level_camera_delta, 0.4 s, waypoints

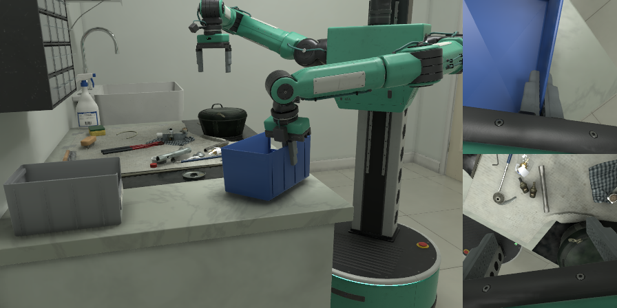R -65 100 1487, 0 100 0, -85 0 53, 110. L 154 316 1039, 16 97 20, 80 -1 -61, 3. Camera 1128, -1 27 96, 100 2 0

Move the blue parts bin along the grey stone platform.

R500500500500500500500 L500512501501500501497
